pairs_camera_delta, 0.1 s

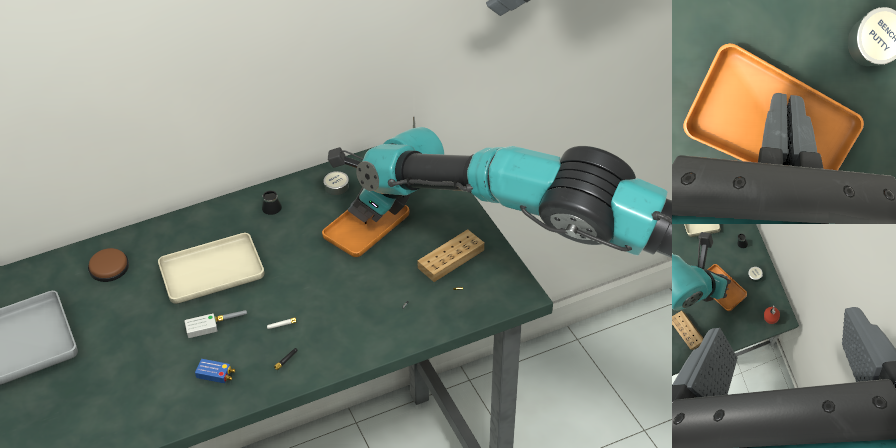R 257 -399 1842, -73 42 54, -13 -86 50, 94. L 45 -25 2004, -44 47 77, 40 -66 63, 2. Camera 1426, -7 -71 -70

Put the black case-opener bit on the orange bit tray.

R: position x=+0 y=+0 z=+0 | L: position x=+0 y=+1 z=+1 rotation rx=+0.0 ry=+0.1 rz=-0.1 grip=+13
